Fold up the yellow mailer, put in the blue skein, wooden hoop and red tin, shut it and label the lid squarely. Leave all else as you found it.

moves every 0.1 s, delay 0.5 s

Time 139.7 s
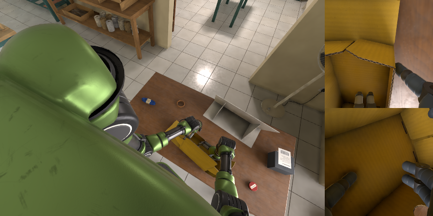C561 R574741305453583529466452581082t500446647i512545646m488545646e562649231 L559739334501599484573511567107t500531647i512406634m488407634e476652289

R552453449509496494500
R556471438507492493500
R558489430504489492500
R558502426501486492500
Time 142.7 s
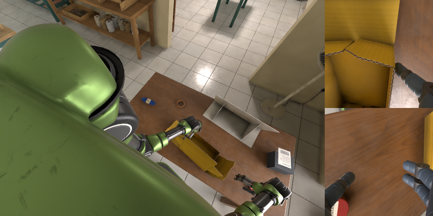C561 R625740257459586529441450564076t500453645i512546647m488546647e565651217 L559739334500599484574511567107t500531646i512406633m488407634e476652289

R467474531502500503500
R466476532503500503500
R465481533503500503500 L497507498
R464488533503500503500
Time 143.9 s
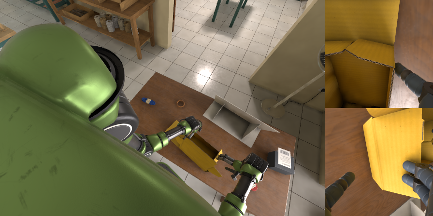C561 R596725285456584532443446562075t500453645i512546647m488544647e555652214 L559739334500599484574511567107t500531646i512406633m488407634e477652289

R494523504
R496515502
hold
Rm500499500
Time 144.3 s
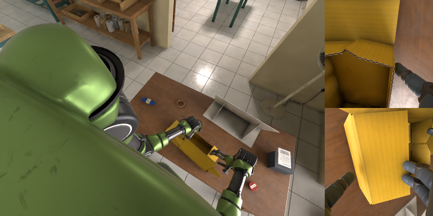C561 R589731292454582534444444561076t500453645i512546647m488546647e556652217 L559739334500599484573511567107t500531646i512406633m488407634e477652289

hold
R499501500
Rm500498500
R499500500t500506500i500497499m500496500
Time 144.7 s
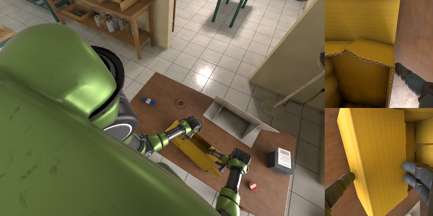C561 R587738294454582535444443560077t500453645i512546647m488548646e557652219 L559739334500599484573511567107t500531646i512406633m488407634e477652289

R500496502t500507500i500496500m500495500
R501492504t500507500i500495500m500495500
R501493504t500507500i500495500m500494500
R501497503
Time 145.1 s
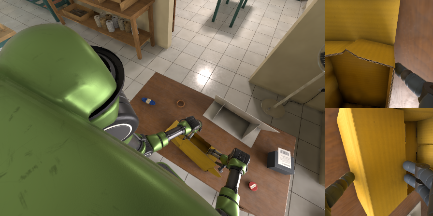C561 R587738294454582535444443560077t500452645i512546647m488548646e557652219 L559739334500599484573511567107t500531646i512406633m488407634e477652289

R501502501i500497500
R501506500t500507500i500498500
R501508500m500497500
R501509499t500507500
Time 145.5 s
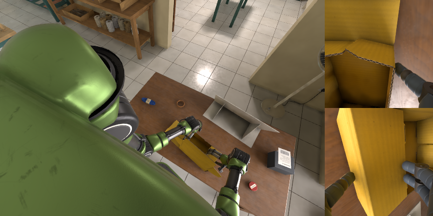C561 R587737294454582534444443561074t500454645i512544647m488546646e557652219 L559739334500599484573511567107t500531646i512406633m488407634e476652289

R500510500
R499511500t500504500m500496500
R499512500i500497500
R499511499
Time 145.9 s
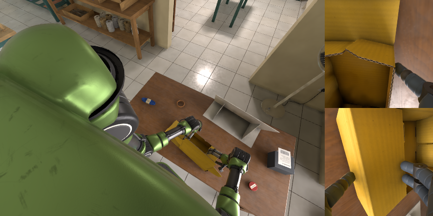C561 R587738294454582534444443561072t500454645i512542646m488545646e558652219 L559739334500599484573511567107t500531646i512406633m488407634e477652289

R500511499
R500510498t500504499i500496499m500495500
R500509498
R501509497
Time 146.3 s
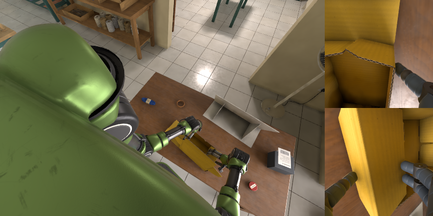C561 R588740294454582534444443561069t500458645i512542646m488544646e559652220 L559739334500599484573511567107t500531646i512406633m488407634e477652290

R501508497
R501508497t500501499
R501507497i500498499
R501506497t500501499
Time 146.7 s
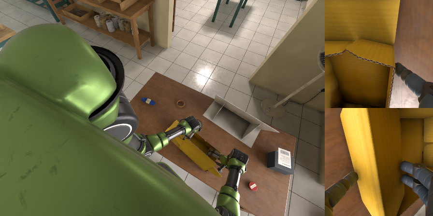C561 R588743294454582534444443561064t500460645i512540646m488543646e559651221 L559739334500599484573511567107t500531646i512406633m488407634e477652289

R501505497
Rt500500499i500497499m500496500
Rt500500499m500495499
R500502499500500500500t500500499i500496498
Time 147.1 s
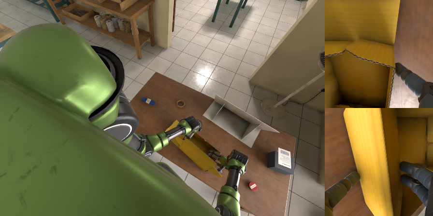C561 R589746293454582535444443561061t500463643i512539646m488541646e560651222 L559739334500599484573511567107t500531646i512406633m488407634e477652289

Rt500501500i500495499m500495499
Rt500502499i500495498m500494498
Rt500502499i500495498 L500500500500500500500
R500499499t500503499m500494499
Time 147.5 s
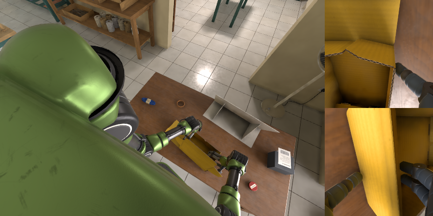C561 R589746293454582535444443561056t500466642i512539645m488541646e560651222 L559739334500599484573511567107t500531646i512406633m488407634e477652289

Rt500503498i500495498m500495498
Rt500504498m500495498 Li500506502
R499499499t500504498i500496499m500495498 L498500498i500504502
Rt500504498i500496498m500495498 Li500503501
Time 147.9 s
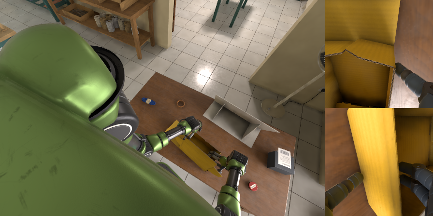C561 R589747292454582534444443561052t500468641i512536643m488538645e560651222 L559739334500599484573511567107t500531646i512406633m488407634e477652289

Rt500504498i500495498m500495498
Rt500505497m500495498 Li500502501
Rt500505497i500496498m500495498
R499500501t500505497i500496498m500495498 L496505498503500496500i500501500
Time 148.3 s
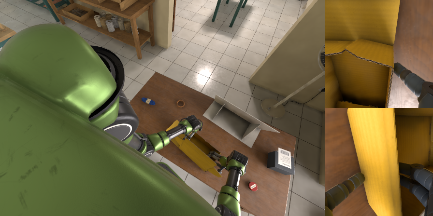C561 R589747292454582534444443561046t500470639i512533642m488534643e560651221 L559739334498598482573513567103t500530646i512411635m488407634e477652289

R498502501t500505497i500496497m500495497 L494509496505500493500
Rt500505497i500496497 L493510495506500492500
R498501501t500505497 Li500508503
Rt500509492i500489490m500491491 Li500509504
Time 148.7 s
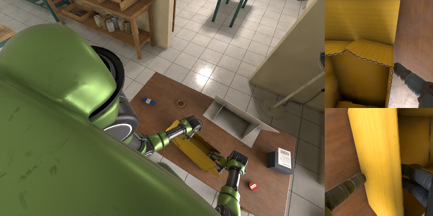C561 R589747292454582534444443561040t500473637i512530640m488531642e560651221 L559739334499599483573512567104t500530646i512410635m488407634e477652289

Rt500513488i500488489m500488487
hold
R500499501t500517491i500484492m500484491
R500499501501500501500
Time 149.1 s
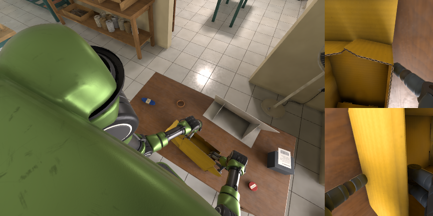C561 R589747292454582534444443561035t500475634i512527637m488528639e560651222 L559738334502599485573509567103t500528646i512408634m488407634e475652289

Ri500484494
Rt500515494
hold
Rt500515493i500488494m500489494
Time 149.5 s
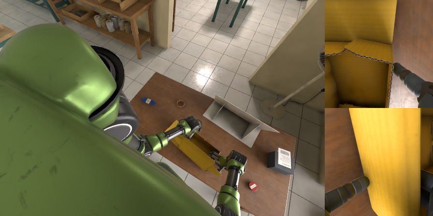C561 R589748292454582534444444561027t500479627i512523631m488524632e560651222 L559738334501599485574509567103t500528646i512408634m488407634e476652289

R500501500
R501504498t500516492i500487493m500488493
R502506497
R503507496
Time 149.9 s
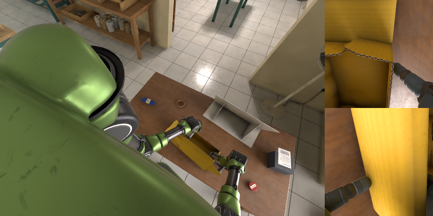C561 R589748292454582534444444561020t500481627i512518631m488519631e560651223 L558738334501599485574510567104t500529646i512408634m488407634e475652289

R503505497t500515492i500486492m500488493
R503504497
hold
hold
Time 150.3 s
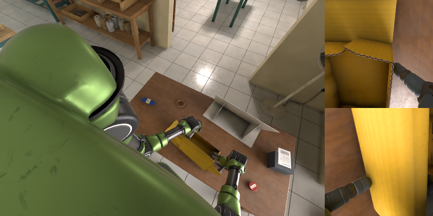C561 R589749292454582534444444561018t500483627i512518631m488518631e561651223 L559738334501599485574510567104t500529646i512408634m488407634e476652289

R502501498
R502503498
R501504498
R501505498
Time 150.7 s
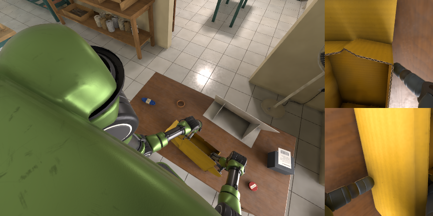C561 R590751291454582534444444561015t500485626i512518631m488518631e561651223 L559739334501599484574510567104t500529646i512408634m488407634e476652289

R501505499t500511494m500488494
R501506499
hold
Rt500511493i500487494m500488493
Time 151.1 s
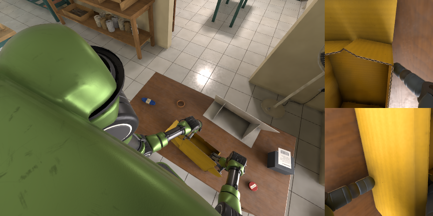C561 R590751291454582534444444561014t500486626i512517630m488518631e562651224 L559739334501599484574510567104t500529646i512408634m488407634e476652289

hold
hold
hold
hold
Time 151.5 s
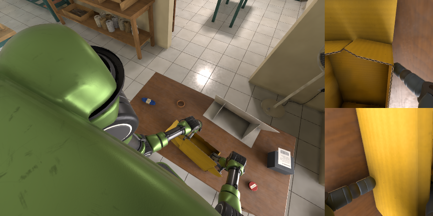C561 R591752292455583534443444561013t500487625i512517629m488517630e563651225 L559739334501599484574509567104t500529646i512408634m488407634e477652289

R501507498500500501500
R502508498498501499500
R502509497496501497500
R502510497495501496500
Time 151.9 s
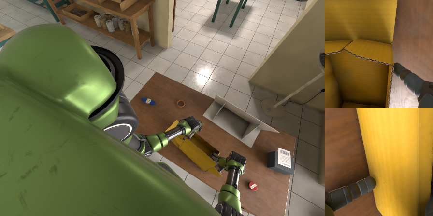C561 R591752292455583534443445561012t500488625i512516629m488517629e563651225 L559738334501599484574510567104t500529646i512408634m488407634e477652289

R502511497495500496500i500490495m500490496
R502512496495500497500
Rt500507496
Rt500506497
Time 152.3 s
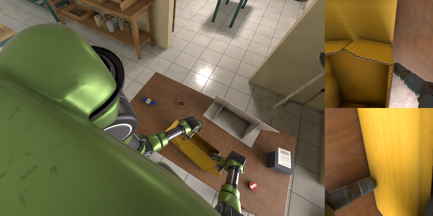C561 R591752292458585532441448562008t500489624i512514629m488516628e562651225 L560738334501599485574509567104t500529646i512408634m488407634e477652289

R501510497498501501500
hold
hold
hold
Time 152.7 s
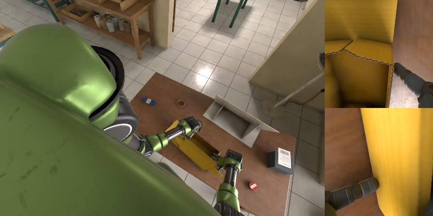C561 R592753292463589528438454564005t500492622i512514628m488515628e562651226 L560738334501599485574509567104t500529646i512409635m488407634e477652289

hold
R501510497498500501500
R501511496497500499500
R502512496495500498500
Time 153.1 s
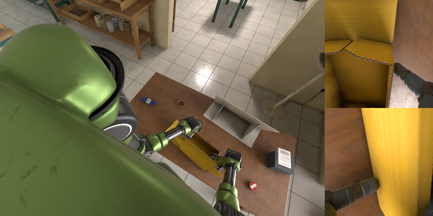C561 R592753291464589527438456565005t500493622i512514628m488515628e562651226 L560738334501599485574509567104t500529646i512409635m488407634e477652289

R502512496495500498500
R502512496495501498500
R502512496495501498500t500504498
hold
R502511496497500500500
Rt500503499
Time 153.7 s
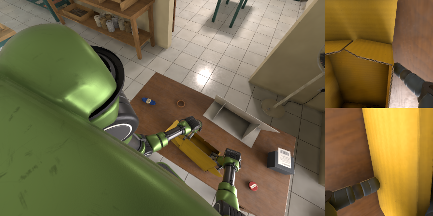C561 R592753291467591525437459566004t500493622i512514628m488516628e562650226 L560738334502599485574509567104t500529646i512409635m488407634e477652289

hold
hold
R502511495498501500500
R502512495496501499500
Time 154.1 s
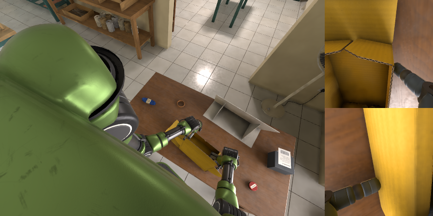C561 R593754291470593521436464568004t500494621i512514628m488516628e562650228 L560738334502599485574509567104t500529646i512409635m488407634e477652289

R502513495495501498500
R502513495495500498500
R501512495496500499500
Rt500502500
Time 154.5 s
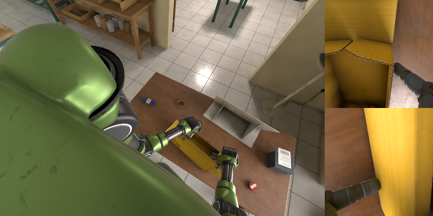C561 R593754291471594521435465568004t500494621i512514628m488516628e562650228 L560738334502599485574509567104t500529646i512409635m488407634e477652289

hold
hold
R501512494498501501500
R502513494
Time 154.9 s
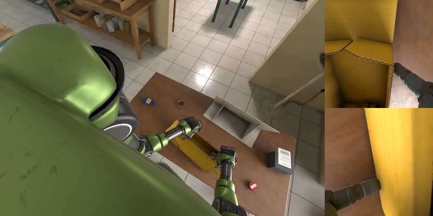C561 R593754291475595517434470569003t500495620i512514628m488515628e562650229 L560738334502599485574509567104t500529646i512409635m488407634e477652289

R502514494497500500500
R502515493
hold
L496511497504500495500
hold
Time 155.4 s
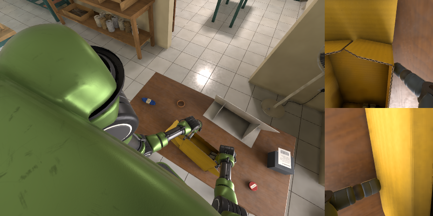C561 R593755291476596516434472569003t500495620i512514628m488515628e562650230 L560738334502599485574509567104t500529646i512409635m488407634e477652289

R502513493499501502500
hold
hold
hold
